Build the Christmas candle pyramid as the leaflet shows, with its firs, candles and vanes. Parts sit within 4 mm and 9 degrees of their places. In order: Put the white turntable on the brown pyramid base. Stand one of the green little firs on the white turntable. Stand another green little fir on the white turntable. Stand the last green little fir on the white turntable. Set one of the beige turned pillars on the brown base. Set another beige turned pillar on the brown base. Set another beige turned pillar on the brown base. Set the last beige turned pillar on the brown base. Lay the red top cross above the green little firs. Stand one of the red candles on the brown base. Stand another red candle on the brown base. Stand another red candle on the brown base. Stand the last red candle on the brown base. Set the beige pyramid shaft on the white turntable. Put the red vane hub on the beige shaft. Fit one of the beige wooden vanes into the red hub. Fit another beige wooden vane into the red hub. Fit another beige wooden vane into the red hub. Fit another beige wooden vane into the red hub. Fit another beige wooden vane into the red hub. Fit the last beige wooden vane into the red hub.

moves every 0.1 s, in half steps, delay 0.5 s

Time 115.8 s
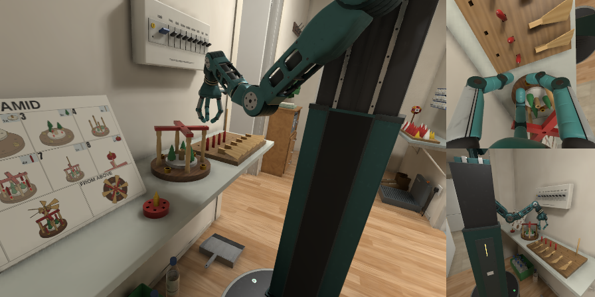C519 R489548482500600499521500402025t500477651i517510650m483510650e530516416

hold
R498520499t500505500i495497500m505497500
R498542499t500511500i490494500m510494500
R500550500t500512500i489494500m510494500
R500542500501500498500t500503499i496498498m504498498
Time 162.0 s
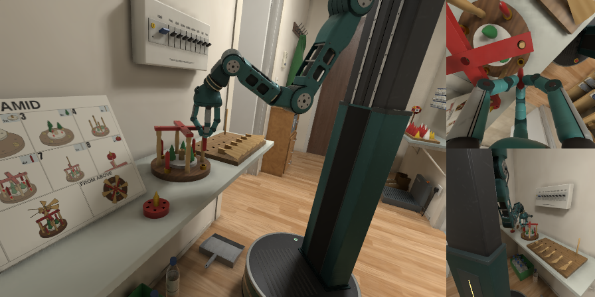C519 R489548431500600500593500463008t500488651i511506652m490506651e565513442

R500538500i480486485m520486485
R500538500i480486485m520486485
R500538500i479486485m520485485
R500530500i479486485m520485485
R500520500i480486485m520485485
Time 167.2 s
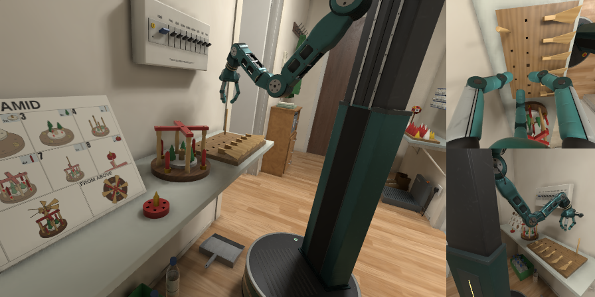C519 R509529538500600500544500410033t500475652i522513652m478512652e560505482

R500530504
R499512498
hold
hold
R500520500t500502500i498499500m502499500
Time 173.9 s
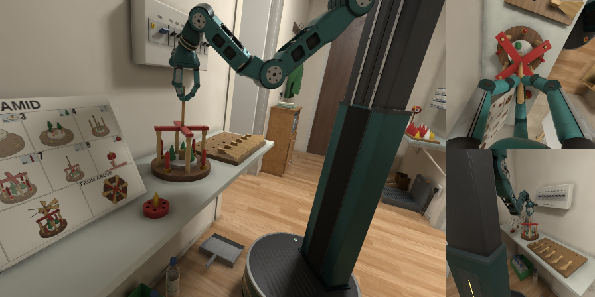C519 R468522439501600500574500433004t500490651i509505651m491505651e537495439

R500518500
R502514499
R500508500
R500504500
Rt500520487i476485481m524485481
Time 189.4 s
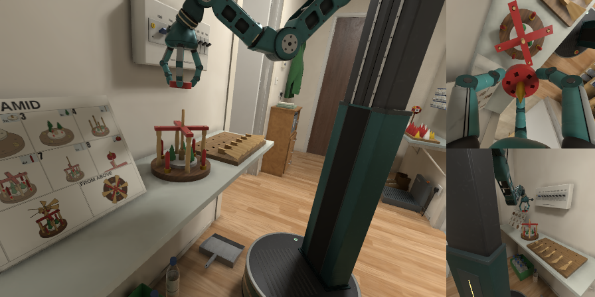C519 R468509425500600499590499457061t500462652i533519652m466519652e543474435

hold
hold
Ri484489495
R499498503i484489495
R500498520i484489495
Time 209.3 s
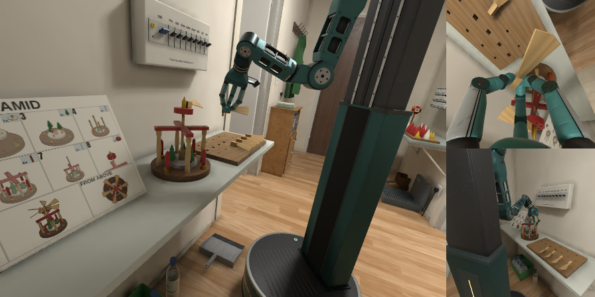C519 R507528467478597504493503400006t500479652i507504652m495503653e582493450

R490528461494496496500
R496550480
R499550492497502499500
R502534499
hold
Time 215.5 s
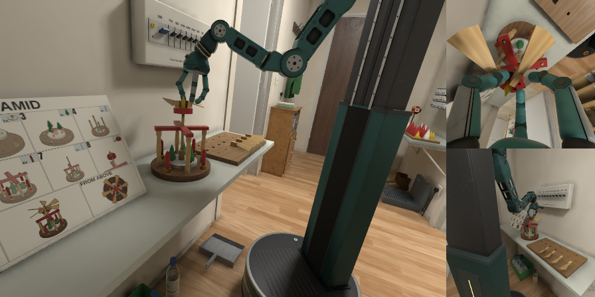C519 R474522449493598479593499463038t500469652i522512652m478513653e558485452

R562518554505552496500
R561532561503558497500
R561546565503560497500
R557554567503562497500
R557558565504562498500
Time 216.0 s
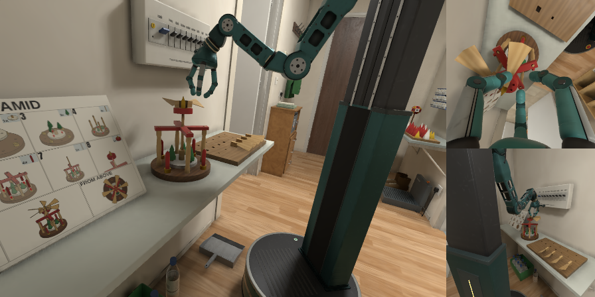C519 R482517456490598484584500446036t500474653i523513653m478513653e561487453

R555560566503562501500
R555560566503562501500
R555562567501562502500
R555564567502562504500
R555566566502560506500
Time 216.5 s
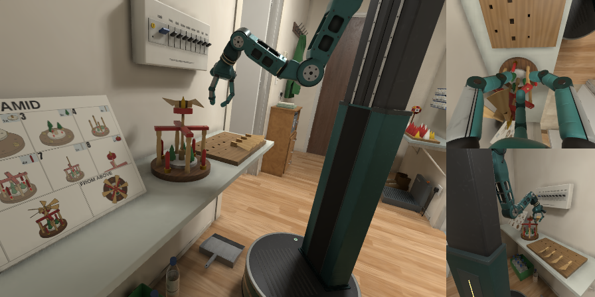C519 R497527473485599492545500411036t500474652i523513653m478513653e574491453

R550572561501558506500
R545578554501552506500
R535586541502540506500
R524588529504528505500
R512574517503514503500
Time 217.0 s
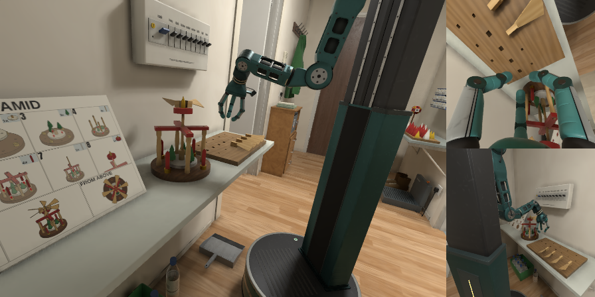C519 R510542489482598501496500400036t500474652i523513653m478513653e584493454

R504554505503506501500
R500528500
R500510500501500502500
R500500500
hold
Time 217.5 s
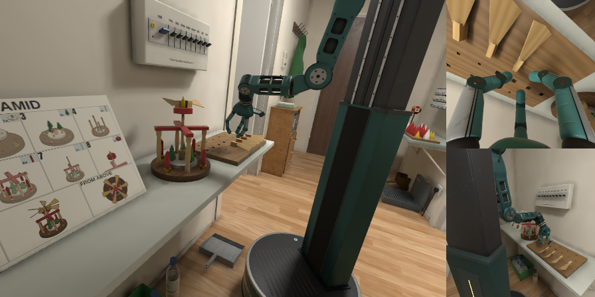C519 R521565502479597511454500411036t500474652i523513653m478513653e585493455

R500500500t500503500i497498500m503498500
R500512500t500505500i495497500m505497500
R500522500t500505500
R502528499500502500500t500505500i495497500m505497500
R502524499t500505500i495497500m505497500
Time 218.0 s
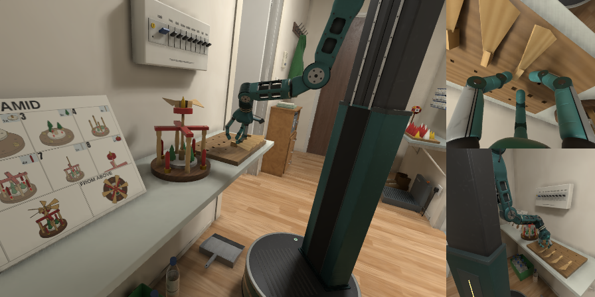C519 R522570503478597512454500411036t500474652i523513653m478513653e584493456

R500514500t500505500i495497500m505497500
Rt500499500i495497500m505497500
Rt500499499i494497499m505497499
Ri494496499m505497499
Ri494497499m505497499
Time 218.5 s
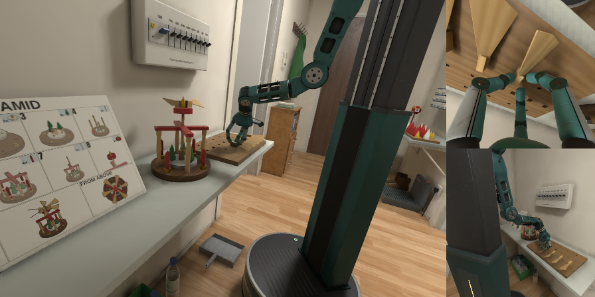C519 R522575503478597512453500412023t500480653i517510653m483510653e582492456

Ri495497500
Rt500501500i495497500m504498500
Ri495497500m504497500
Ri496498499m505497500
Rt500505498i495497497m504498497
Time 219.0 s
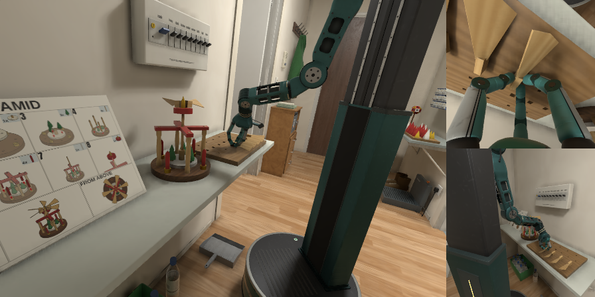C519 R522576503478597512453500412014t500479653i510506653m490506652e581492457

Rt500509496i490494493m509495493
R500498500t500513494i485492489m513492490
R500484500
R500466500
R499450498500498500500
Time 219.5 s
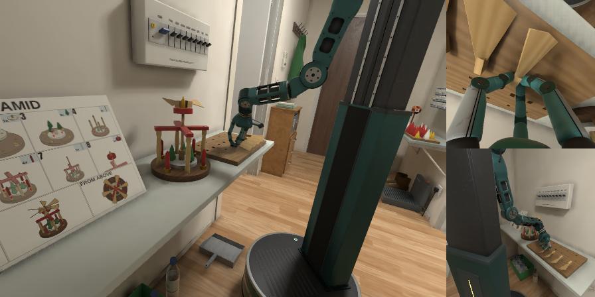C519 R522576503478597512453500412009t500478653i507504654m493504654e581492457

R499440492497496499500
R494422481497492499500
R486408469499486498500
R481406452501480497500
R476410439501474497500
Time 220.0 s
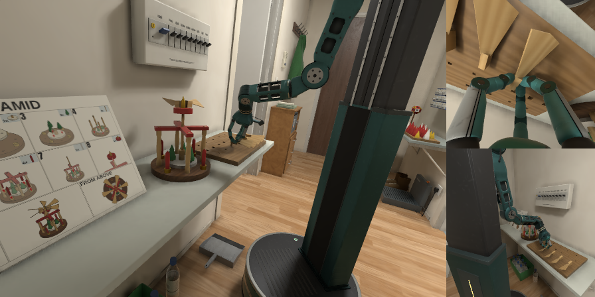C519 R522571503478597512453500412006t500480652i505503652m493504652e583493456

R472418431501470497500
R470424426501468497500
R468426422501466497500
R468426420499466498500
R466426421499466498500
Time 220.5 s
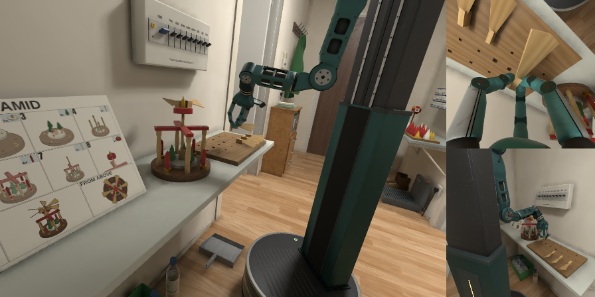C519 R519549495478597509464501407006t500480652i505503652m493504652e588493453

R468428420501466497500
R468430420502466499500
R467432418500466500500
R467442418497470499500
R470458421497476499500
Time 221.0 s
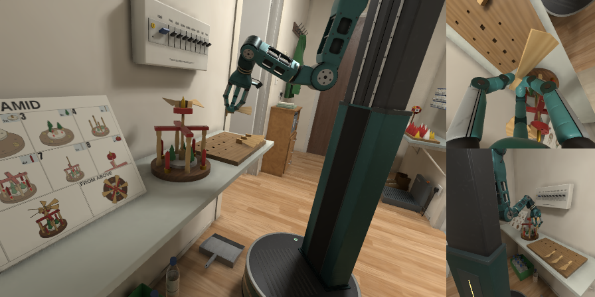C519 R511529475478597504492502400006t500480652i505503652m493504652e586493451

R477494438497486497500
R485528456495494498500
R491546475495500498500
R498548490
R501530497
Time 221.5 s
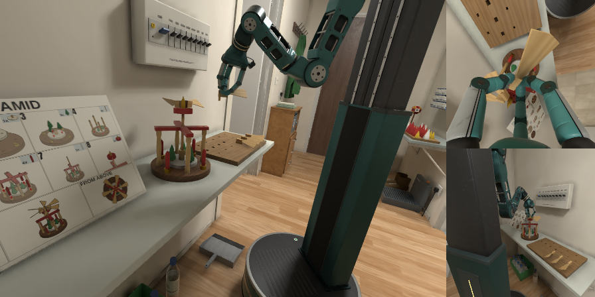C519 R502512453478598499521503402006t500480652i505503652m493504652e575491447

R500512500
hold
hold
R479490496498504501500
R457484490496508502500
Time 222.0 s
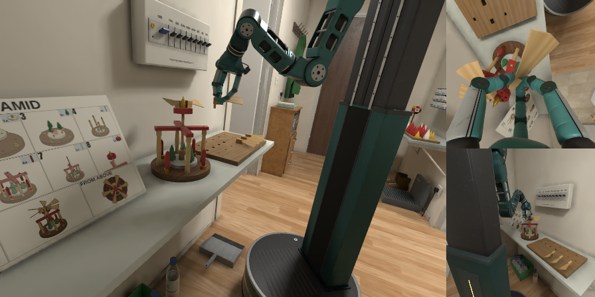C519 R499519445480598495525500403006t500480652i505503652m493504652e573490445

R440482487496512500500
R437486486496512500500
R438490488496512500500
R444496487496510502500
R454500489496510502500
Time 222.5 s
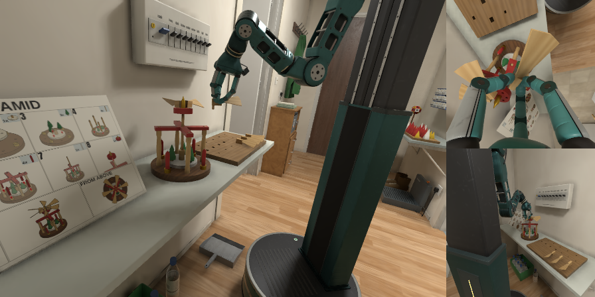C519 R497519444479598495523500403006t500480652i505503652m493504652e572490445

R466506493
R483512496498504501500
R495516498
R499516498
R502514499
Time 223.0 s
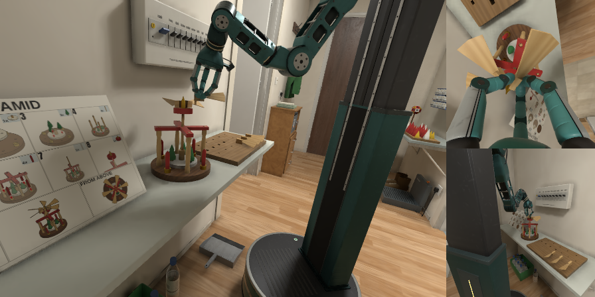C519 R481517441479598493513496401006t500480652i505503652m493504652e557484442

R502510499
hold
hold
hold
hold
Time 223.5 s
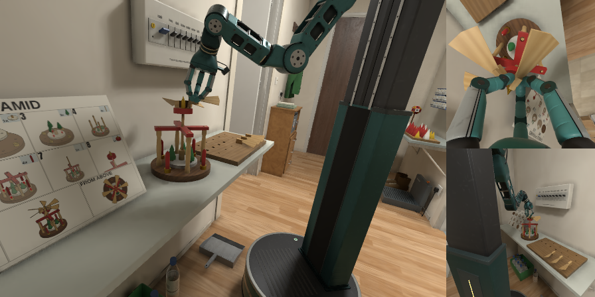C519 R478520440478597493510495401006t500480652i505503652m493504652e554482441

hold
hold
R498508505498484496500
R498514510498468494500
R497512514500456496500
R496504517503448501500
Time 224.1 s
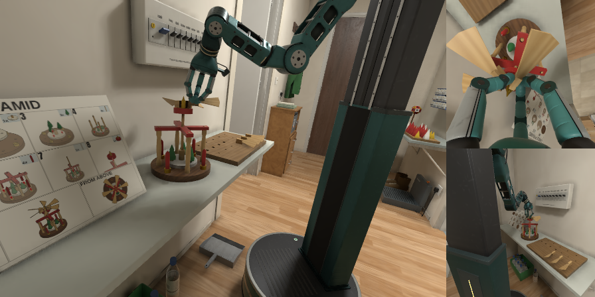C519 R478521440478597493510495401006t500480652i505503652m493504652e554482441

R495500518503442503500
R494500516502440506500
R492502517502438506500
R490502517502438506500
R487500516502440506500
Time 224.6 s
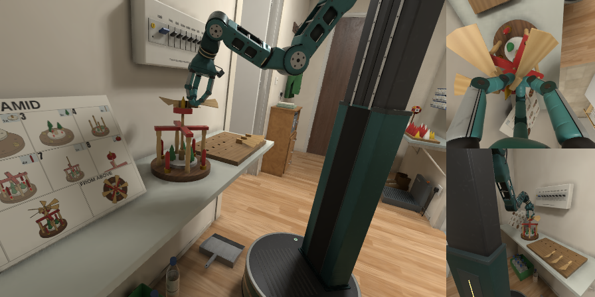C519 R477524442484598488534494406006t500480652i505503652m494504652e555483443

R489500514501444506500
R490500511500452504500
R491500508500462504500
R493500505502478504500
R498500501501494502500
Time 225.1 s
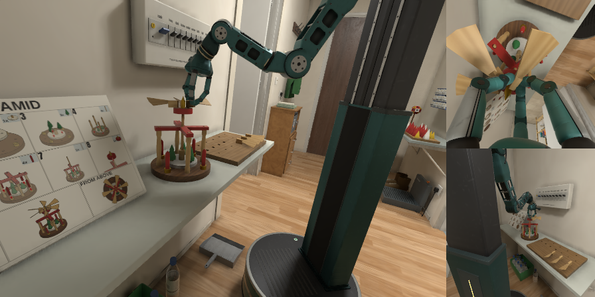C519 R475524446489598482578498438006t500480652i505503652m494504652e559485448

R503500497500508500500
R507500495500516500500
R506500498500512500500
hold
hold
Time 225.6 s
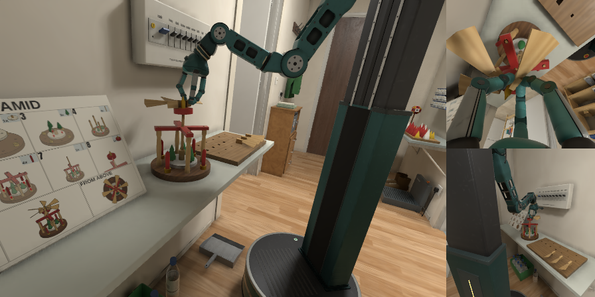C519 R473524448492598480594501467006t500480652i505503652m494504652e558485452

Rt500509496i489494493m510494494
Rt500503499i496498498m503498498
Rt500499500i501500500m499500500
Rt500499500i501501500m499501500
Rt500498500i502501500m498501500
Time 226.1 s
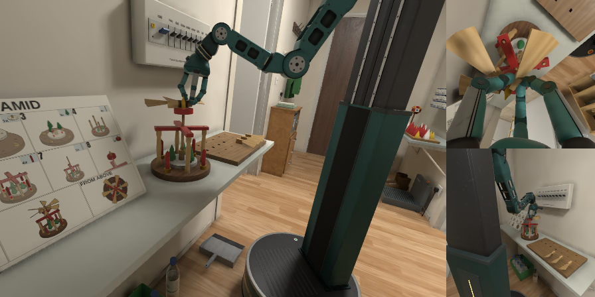C519 R474524448490597480592501460006t500480652i505503652m494504652e559486451

hold
R499500503t500495500i506503500m494503500
R500498504t500491500i514508500m487507500
R501492508t500493500i514508500
R502486510t500497500
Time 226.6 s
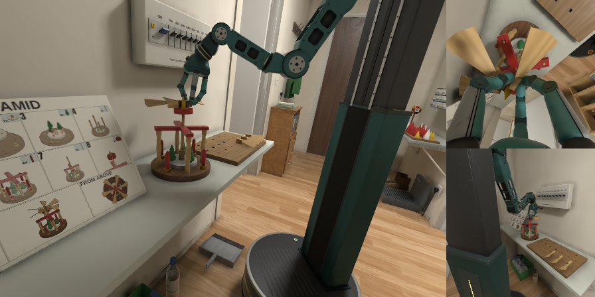C519 R474524448490597480592501460010t500477653i507504653m492505652e559486451

R503478512t500502500
R506470513500502500500t500504500
R518472521502510499500t500505500
R532480528501518497500
R545490537503528497500
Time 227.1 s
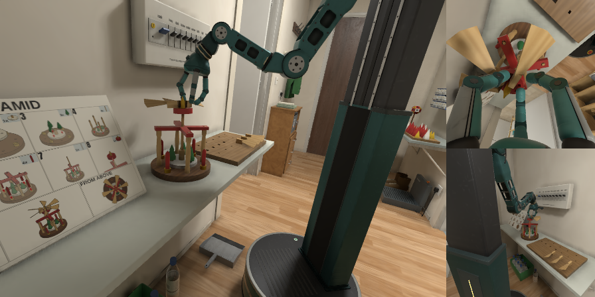C519 R474523449490597480592501460034t500469653i519511652m481511652e559486451

R553496547503536497500
R558510558503542497500
R558524564503546497500
R558538569503550497500m499500500
R560548572503552497500
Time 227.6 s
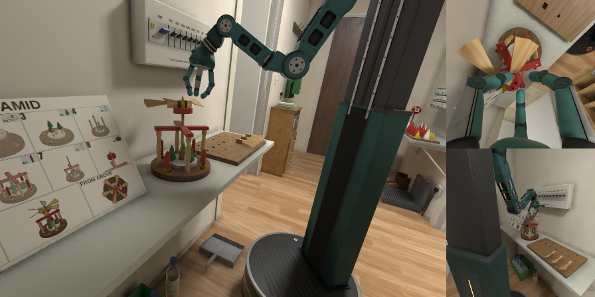C519 R479517454489598482588501452035t500474653i522513653m478512652e561486453

R559552577503554497500
R559554577504554498500
R559554575502554499500
R557554576502554499500
R557556576501554502500
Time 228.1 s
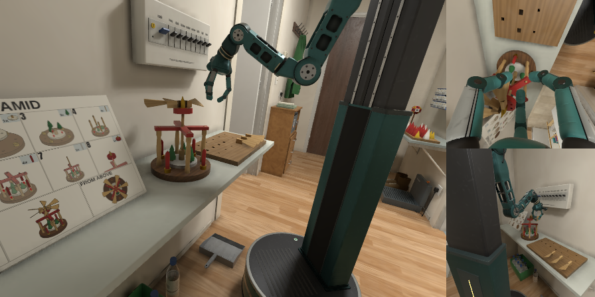C519 R494522470485598489561500421035t500474653i522513653m478513652e572490454

R557556576502552504500
R556556574502552504500
R558558573502552504500
R554562570500550504500
R550568565500548504500
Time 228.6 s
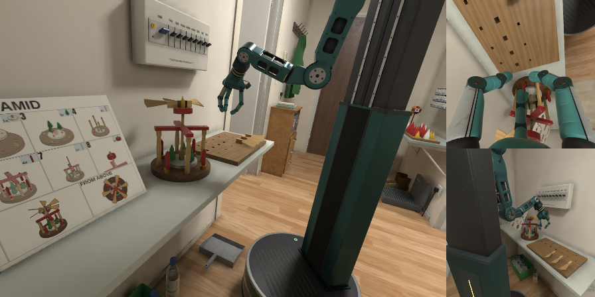C519 R509536491483598498516501401035t500474653i522513653m478513652e583493454

R538578553502538506500
R527584538504528505500
R515574520503516503500
R506554508
R501528502
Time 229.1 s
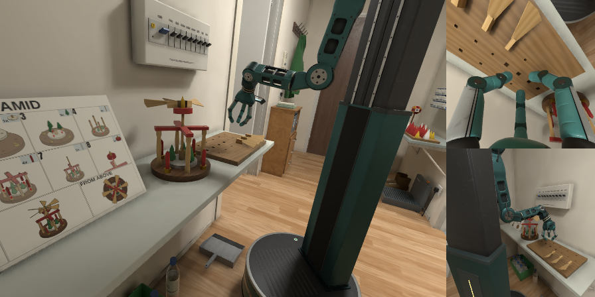C519 R524552510479598506470499405035t500474653i522513653m478513652e587493455

hold
hold
hold
R502512499t500506500i495497500m504498500
R500522500
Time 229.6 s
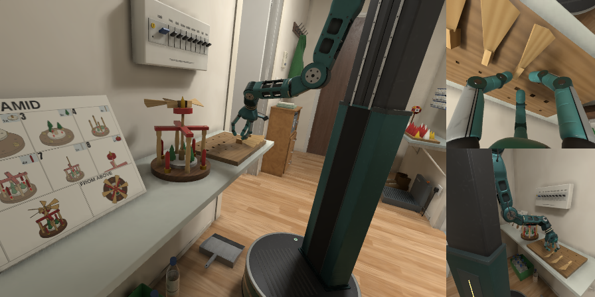C519 R529570517478597511453500411035t500474653i522513653m478513652e585493459

R500526500t500506500
R500524500t500506500i495497500m504498500
R500514500501502502500t500501500i495497500m504498500
Ri495497500m504498500
Ri495497499m504498500
Ri494497499m504498500
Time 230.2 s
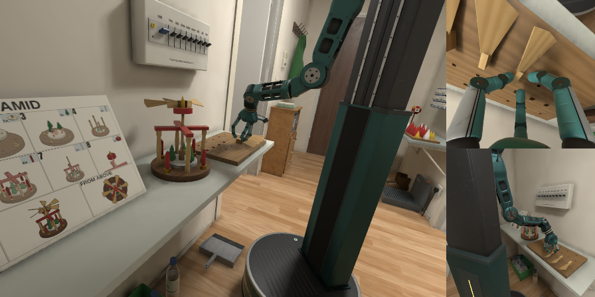C519 R529573517478597511454500411028t500479653i519511653m480512652e584492459

Rm504498500
R500502500i495497500m504498500
Ri495497500m504498500
Ri495497500m504498500
Ri494497499m504497500
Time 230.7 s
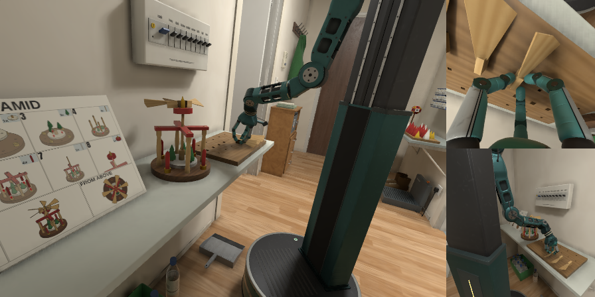C519 R529576517477597512453500412019t500480653i514508653m485509652e583492460

Rm505497500
Ri498499499m505497500
R500496500t500506498i495497497m504498498
R500482500t500510495i489494493m509495493
R500466500t500514494i484491490m513492490
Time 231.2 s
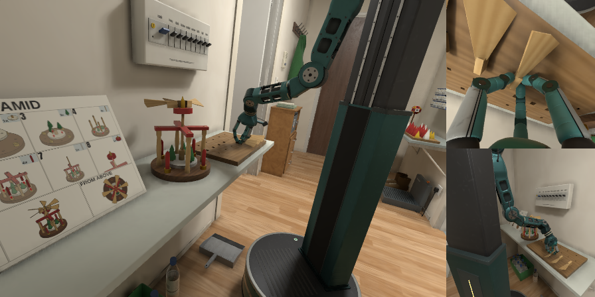C519 R529576517477597512453500412012t500479654i508505654m490506653e583492460

R498452496500498500500t500514494i485491490
R496442491499496498500
R490428478499492498500
R481416462499488498500
R475416443499482498500
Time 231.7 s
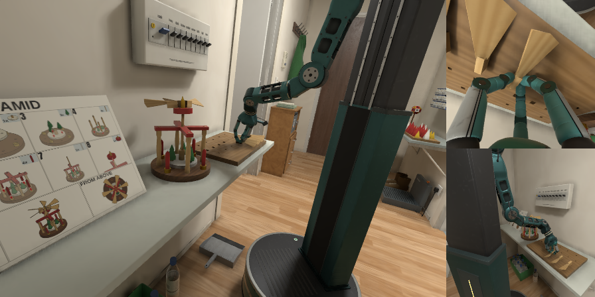C519 R529575517478597512453500412008t500479653i506504653m493504653e583492460

R470422430499476498500
R468430422499474498500
R467434418501474497500
R466438417501474497500
R464440417499472498500
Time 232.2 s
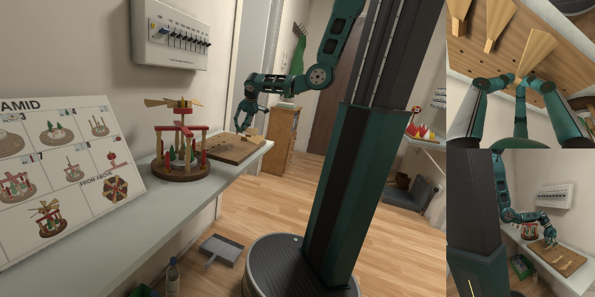C519 R527558513478597511458500409006t500480653i505503653m493504652e588493456

R463440416499472498500
R463440416499472498500
R463438416499472498500
R463438416499472498500
R463442414500472500500
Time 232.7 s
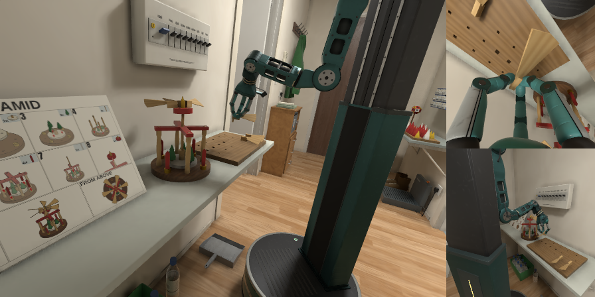C519 R519539493478597507478502402006t500480653i505503653m493504652e590493452

R463444414500472500500
R463450414497474499500
R465460415497478499500
R472490429497486499500
R480520448496492500500
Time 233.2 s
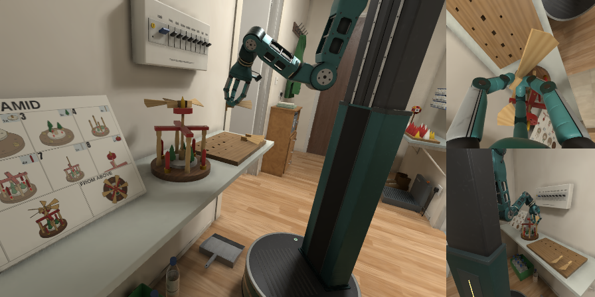C519 R510523471478598502503503400006t500480653i505503653m493504652e584493451

R489540470
R496544486497500499500
R499530498497500499500
Rt500513495i485491490
hold
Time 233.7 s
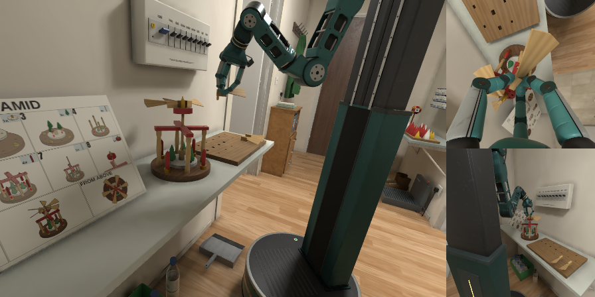C519 R501513449479598498523503403006t500480653i505503653m493504652e573490446

hold
R478492494500504500500
R456484489499508498500
R439480485497510497500
R435484487497512497500
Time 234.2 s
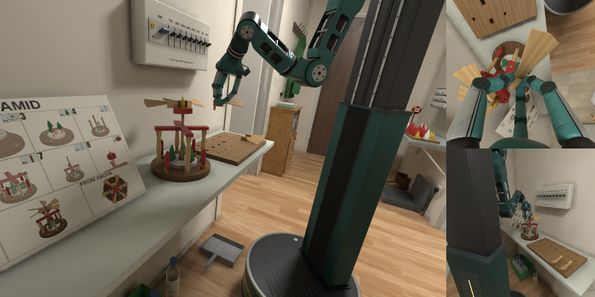C519 R499520445480598495525500403006t500480653i505503653m493504652e574491445

R435488487497512497500
R442494486497510499500
R454500489497508499500
R466506491499506498500
R480512494500504500500
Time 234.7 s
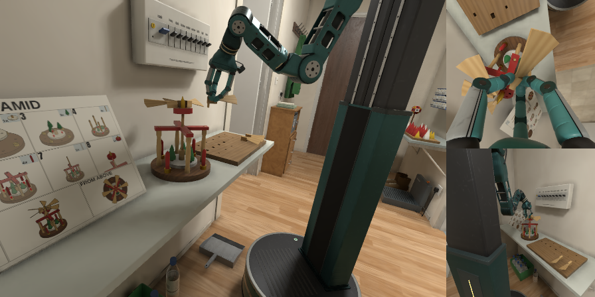C519 R492518443481598495520499402006t500480653i505503653m493504652e565488443

R492516497
R502518499
R504516498
R502508499
R500502500
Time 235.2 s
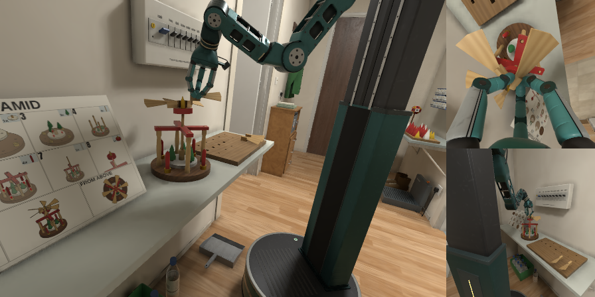C519 R478517440482598494512496401006t500480653i505503653m493504652e551481440

hold
hold
R500508504500486496500
R498514510501470493500
R497512514503456497500
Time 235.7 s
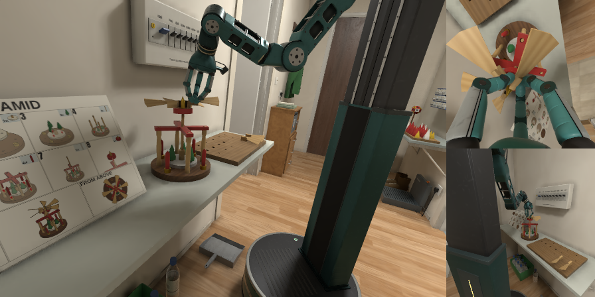C519 R477521440482598495511496401006t500480653i505503653m493504652e552481440

R498504516503448501500
R498502516502442504500
R495500518501438506500
R493502518501438508500
R491502519501438508500
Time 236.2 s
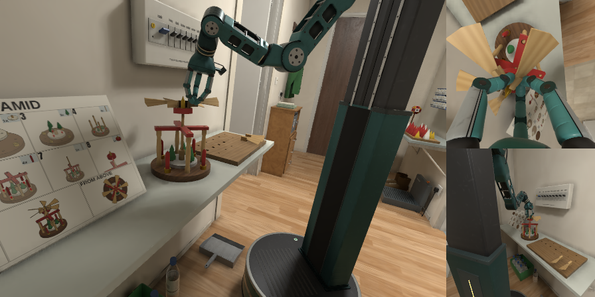C519 R477523440485599493521496402006t500480653i505503653m493504652e552481441

R489502516501440506500
R489502514500444504500
R490500511498452505500
R491500508498462505500
R493500505499478503500
